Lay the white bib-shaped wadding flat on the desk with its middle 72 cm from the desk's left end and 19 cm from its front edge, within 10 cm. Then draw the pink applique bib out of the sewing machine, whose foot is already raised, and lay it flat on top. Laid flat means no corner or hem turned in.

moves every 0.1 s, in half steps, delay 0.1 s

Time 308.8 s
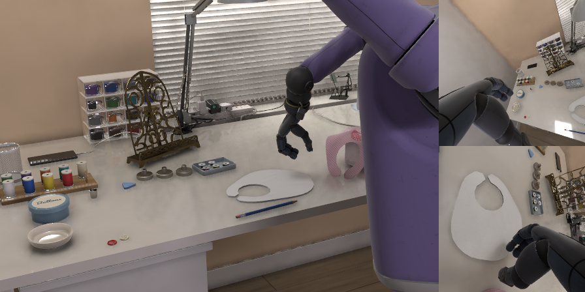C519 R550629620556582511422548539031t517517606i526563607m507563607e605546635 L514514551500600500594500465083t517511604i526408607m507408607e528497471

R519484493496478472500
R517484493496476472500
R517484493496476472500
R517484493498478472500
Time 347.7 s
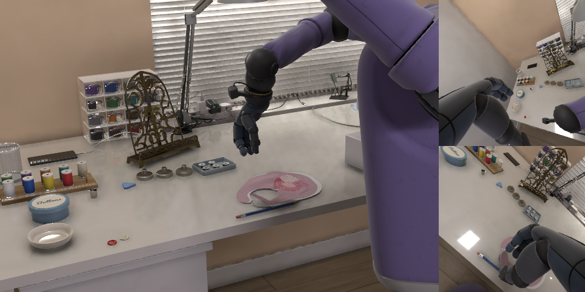C519 R514611572516593467460537584027t517519606i526561607m507561607e573545616 L514514551500600500594500465083t517511604i526408607m507408607e528497471

R501498498
R501498498
R506508500500502500500
R514520502499504497500
R523538505497506497500
R531554510496508499500
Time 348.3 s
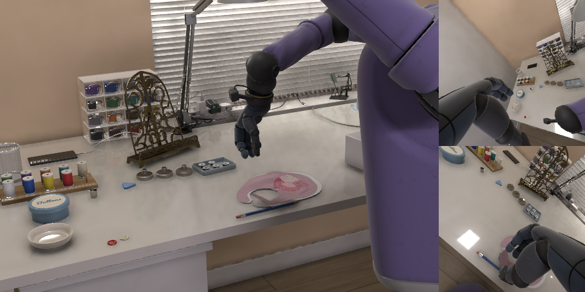C519 R515614573516593466462538584027t517519606i526561607m507561607e574547617 L514514551500600500594500465083t517511604i526408607m507408607e528497471

R539572510496512499500
R543580511496512499500e519540512
R541576511496510499500e518536510
R532566510496508499500e515534507
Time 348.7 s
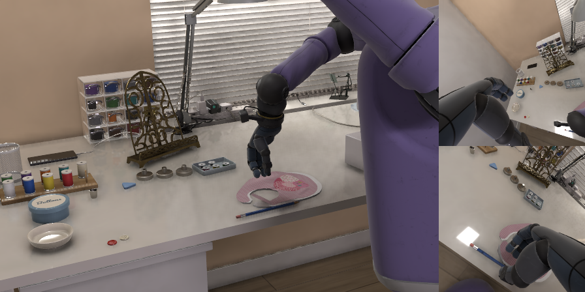C519 R523630575514591462469541586027t517519606i526561607m507561607e578556620 L514514551500600500594500465083t517511604i526408607m507408607e528497471

R520554508
R513542506
R507530504
R504522501
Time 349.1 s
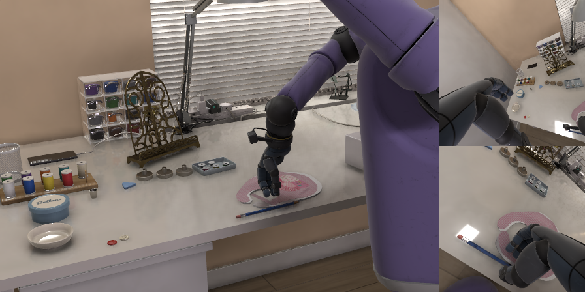C519 R527641577514591460472542586027t517519606i526561607m507561607e580561621 L514514551500600500594500465083t517511604i526408607m507408607e528497471

R502518501
R503516499
R503510499
hold
